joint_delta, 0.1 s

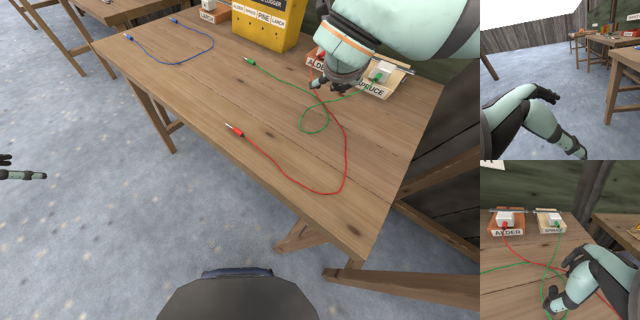R joints 131 68 -100 114 -141 114 -50, 595 -215 103, 48 17 -86, 8 -98 -15, 23, tips 13 15 91, 13 64 92, 5 36 62. L joints -65 86 74 144 62 -75 157, 427 431 51, 54 -21 -81, -39 -92 -3, 81, tips 13 10 103, 18 -89 104, 3 -89 105. Torso joints 100. Base. Camera 248 -2 358, 52 -3 -85, -3 -100 1

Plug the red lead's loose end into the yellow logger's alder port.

R519469506543491495488499t500500500i501500499m500500500 L500500500500500501500500 B500500500
